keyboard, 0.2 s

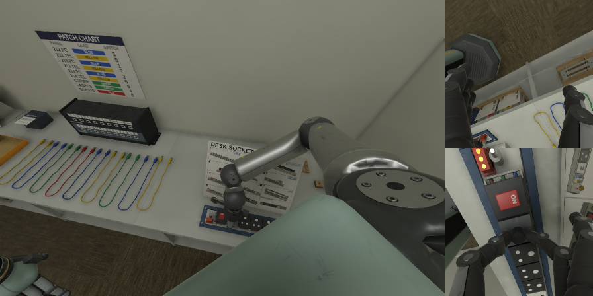R 50 773 253, 4 100 6, 35 -6 94, 15, tips 0 -18 144, 23 78 145, 0 14 146, -23 87 141. L -504 628 32, 1 100 0, -71 1 70, 126, tips 0 76 145, 23 -74 147, 0 -74 147, -23 -74 147. Base. Head -30 50. Camera 838, 0 77 64, 100 0 0

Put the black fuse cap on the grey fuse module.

R> d1 f2 s1 e9 j1 x14 thumb 0 -2 1 middle 0 5 4
